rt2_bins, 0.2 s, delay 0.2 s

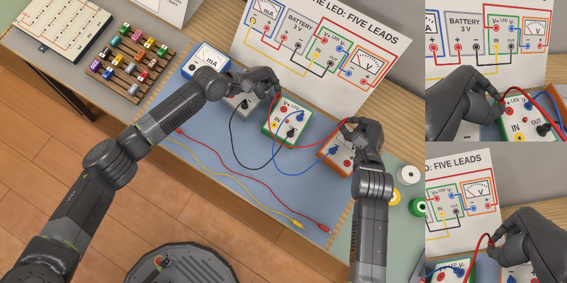R 730 3 953, 18 68 -71, 97 -25 1, 1, tips 16 35 124, 16 57 125, 7 46 63, -10 44 56, -22 42 51. L 692 194 904, 15 -68 -72, -98 -20 -2, 0, tips 16 -36 124, 16 -56 125, 7 -45 63, -10 -43 56, -22 -42 51. Base. Camera 287 53 1873, 19 18 -96, 66 -75 -1

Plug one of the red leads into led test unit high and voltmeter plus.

0 128 128 128 128 128 128 255 128 128 128 128 128 128 128 128 128 128 128 128 128 128 128 129 118 127 128 129 128 255 128 128 128 128 128 128 128 128 128 128 128 128 128 128 128 128 128 128
